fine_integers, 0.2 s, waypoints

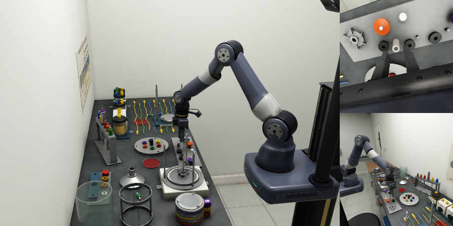R 403 -343 933, 1 0 -100, -2 100 0, 30. Base. Camera 674 1135 1713, -13 -91 -39, -99 14 0
40320,-34288,93312,-297,31340,-58,2970,0,0,0

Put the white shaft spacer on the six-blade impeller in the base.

40327,-34321,89394,-325,31342,-53,2896,11,15,3
